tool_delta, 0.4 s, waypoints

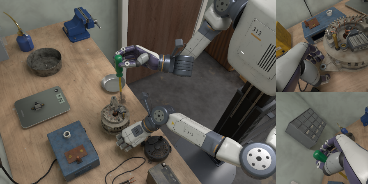R -29 542 582, -87 5 -49, -49 -5 87, 19, tips 16 33 123, 20 68 126, 4 67 124, -13 65 123, -28 64 109. L 9 862 470, -14 96 24, 86 0 51, 44, tips 15 -17 124, 21 -76 125, 4 -76 125, -12 -76 122, -28 -79 109. Base. Camera 914, 5 77 64, 100 -6 0

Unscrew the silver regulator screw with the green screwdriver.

R501494501441498502485t500525489i500486496m500491497r501495499 L500500501500500500499t500500500m500499500r500500500l500500500 B500500500
